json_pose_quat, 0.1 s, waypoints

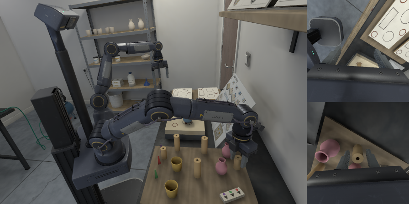R 572 -472 63, 0 0 -100, 8 -100 0, 43. L 522 259 237, 0 -10 -99, 100 -5 0, 90. Base. Camera 130 -880 644, 23 86 -45, 94 -32 -12
{"right": {"position": [0.572, -0.472, 0.063], "rotation": [0.000, -0.999, -0.041, 0.000], "gripper": 0.043}, "left": {"position": [0.522, 0.259, 0.237], "rotation": [0.036, 0.722, 0.690, -0.036], "gripper": 0.090}, "base": [0.000, 0.000, 0.000]}

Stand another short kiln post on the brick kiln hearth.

{"right": {"position": [0.573, -0.472, 0.064], "rotation": [-0.001, -0.999, -0.042, -0.001], "gripper": 0.017}, "left": {"position": [0.522, 0.260, 0.236], "rotation": [0.038, 0.720, 0.692, -0.036]}, "base": [0.001, -0.001, 0.001]}
